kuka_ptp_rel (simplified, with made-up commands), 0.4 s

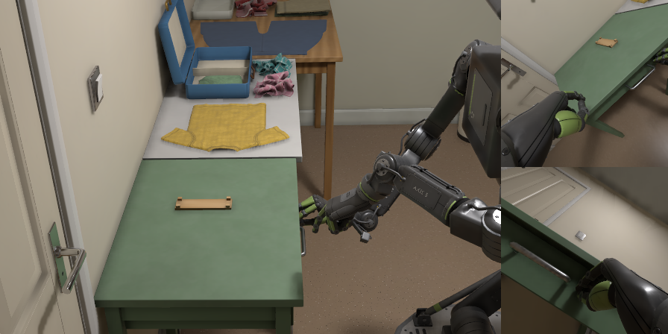R joints 22 15 -64 50 -117 -63 156, 553 -100 699, 93 18 -31, 31 7 95, 0, tips 15 41 124, 24 50 125, 6 49 124, -10 41 60, -21 40 55. L joints 62 66 -70 125 50 -68 52, 452 240 889, 0 0 -100, -99 16 0, 0, tips 32 -78 95, 28 -110 121, 5 -40 64, -10 -37 59, -22 -37 54. Torso joints 383. Base. Camera 587 1552 1828, 5 -87 -50, -100 -4 -3

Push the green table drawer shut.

R: PTP_REL {A1 0.98, A2 -0.75, A3 -0.18, A4 -1.83, A5 -0.10, A6 0.03, A7 0.95}
